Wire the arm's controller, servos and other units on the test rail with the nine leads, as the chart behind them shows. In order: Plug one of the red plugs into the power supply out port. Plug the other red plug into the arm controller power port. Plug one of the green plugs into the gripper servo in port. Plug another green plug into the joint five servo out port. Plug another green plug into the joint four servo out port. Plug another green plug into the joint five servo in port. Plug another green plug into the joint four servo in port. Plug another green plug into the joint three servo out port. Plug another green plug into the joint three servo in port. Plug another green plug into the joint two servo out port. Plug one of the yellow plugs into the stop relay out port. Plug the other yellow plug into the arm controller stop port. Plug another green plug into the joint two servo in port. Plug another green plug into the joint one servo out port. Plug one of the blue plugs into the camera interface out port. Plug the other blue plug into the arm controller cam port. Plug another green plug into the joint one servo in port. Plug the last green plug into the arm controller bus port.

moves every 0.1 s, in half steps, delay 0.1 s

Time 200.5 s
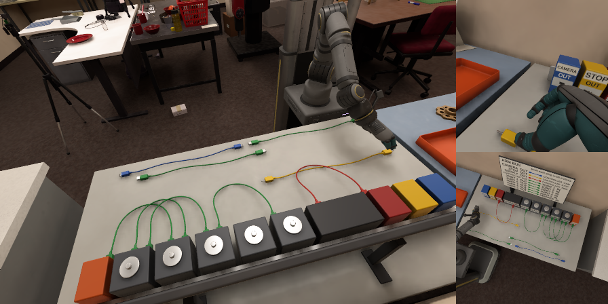C546 R623640380556582511521499402015t512520604i513559605m506536562e587564469

R518560504
R511536502
hold
hold
hold
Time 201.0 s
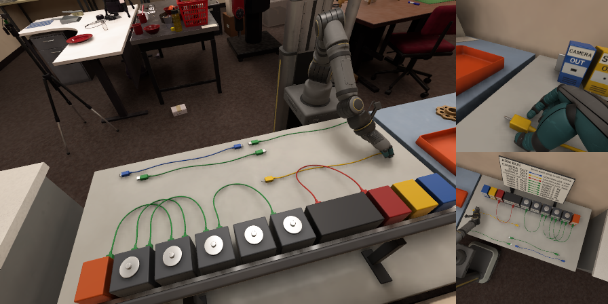C546 R626649381556582512521500402015t513520604i513559605m506536562e584568464

R502504501t500502500i500497500
Rt500504500i500495500
R502506501t500504500i500494500
Rt500504500i500494500
Rt499504500i500494500
R500502500500502500500t499504500i500493500
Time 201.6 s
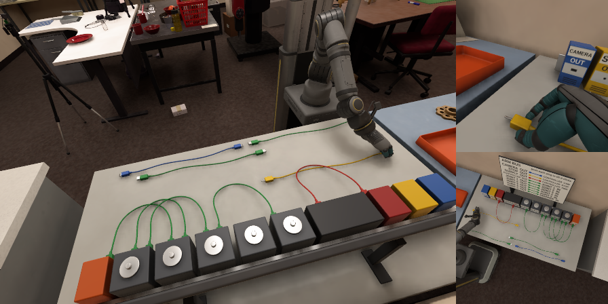C546 R626649381556582512521499402009t513524604i513554606m506536562e583568464

R501484503500508500500t500504500i501492499
R499462502500516500500t500501500i501495499
R493434496500538500500t500506498i501493497
R482418487501558498500t501507498m500500498
R467420473501572498500i501495498m500500497
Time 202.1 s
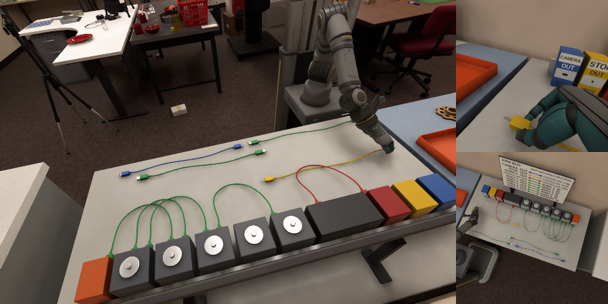C546 R625643381557582504508499400006t513525605i513550606m506536562e587565469

R454434460500576500500t501507498i501494498
R450454451500570500500t501508498i501492498m500500497
R451470449498562499500t501509498i501491498
R455482451498554499500t501510497i502489497m500500497
R457492452498552499500t501511497i502488496
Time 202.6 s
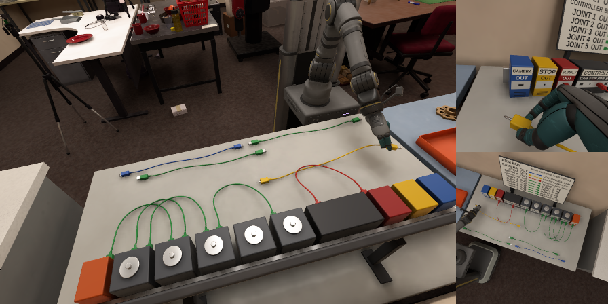C546 R616631372552582477459500409005t513525604i513550606m506536558e596561478

R457496452498550499500m500500497
R455498451498552499500
R450504444500560500500i502489496m500500498
R447510433499570502500
R454520425499578502500
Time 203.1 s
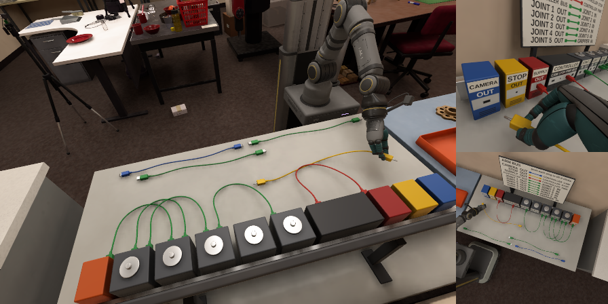C546 R607631361541581459428501431005t513525604i513550606m506536554e603562473

R466528425498580503500m500501499
R483536436498570503500
R495538450499558502500
R504530467499538502500
R504518479
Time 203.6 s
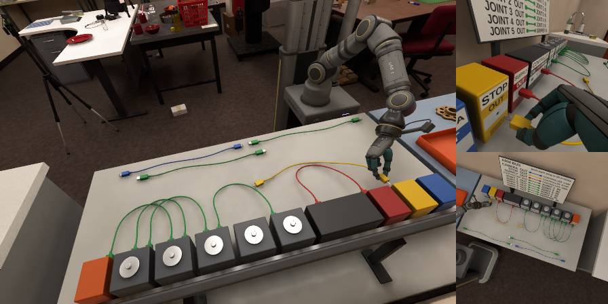C546 R601637347517581445405500470006t513525604i514550606m506537553e620574457

R503508488
Rt501508498i500493498
Rt501505499i500495499
R498500499m500500501
Rm500500502
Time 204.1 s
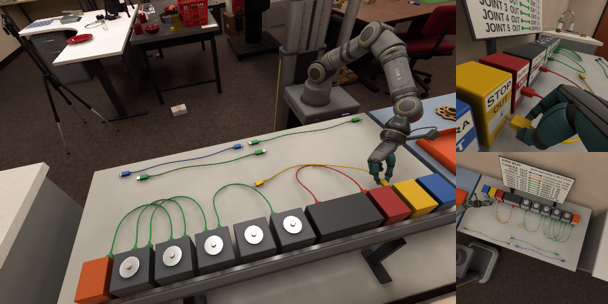C546 R602639345512581443402499479006t513525604i513551606m506537553e623578454

hold
hold
R498500496506502501500
R497498493509502501500
R498498492m500500501
R499498490
